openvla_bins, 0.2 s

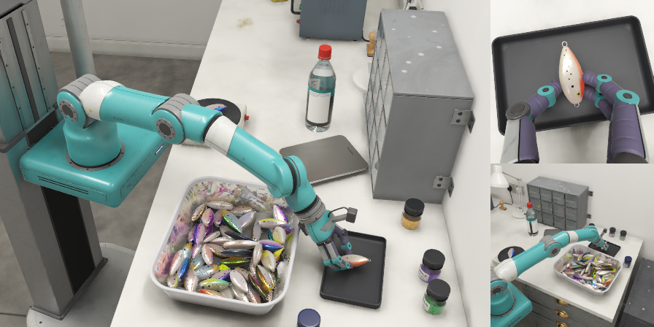R 209 196 1187, 58 75 32, -36 59 -72, 19, tips 0 -17 122, 10 17 123, -10 16 122. Camera 936, 0 -77 -64

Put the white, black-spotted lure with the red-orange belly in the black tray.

128 128 128 128 128 128 41 128 119 130 128 138 131 128 136 130
